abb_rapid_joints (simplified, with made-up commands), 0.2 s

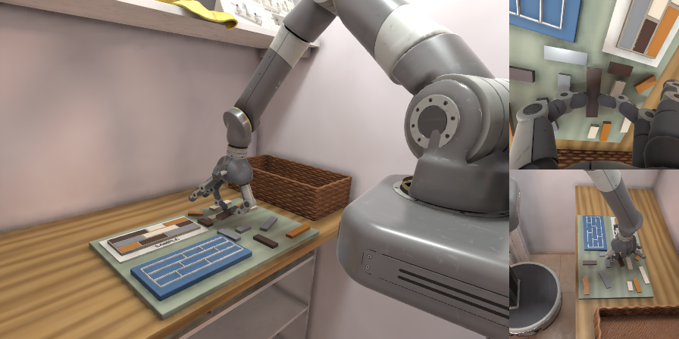R joints 33 47 18 102 -30 33 -16, 610 -175 63, 11 1 -99, 99 9 11, 15, tips 0 -22 158, 30 119 162, 0 16 161, -30 117 164. Torso joints 881. Base. Camera 40 512 441, 55 -79 -27, -81 -59 6
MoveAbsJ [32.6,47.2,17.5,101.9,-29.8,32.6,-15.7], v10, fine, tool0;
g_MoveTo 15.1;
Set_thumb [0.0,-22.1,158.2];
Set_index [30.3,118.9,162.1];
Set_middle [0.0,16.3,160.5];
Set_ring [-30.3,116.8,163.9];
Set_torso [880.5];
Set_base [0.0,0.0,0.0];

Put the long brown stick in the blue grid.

MoveAbsJ [26.5,44.4,15.6,106.0,-28.6,30.7,-8.2], v300, fine, tool0;
g_MoveTo 0.4;
Set_thumb [0.0,-15.6,155.2];
Set_index [30.3,115.8,164.2];
Set_middle [0.0,6.3,155.5];
Set_ring [-30.3,116.3,163.6];
Set_base [0.1,0.0,0.0];
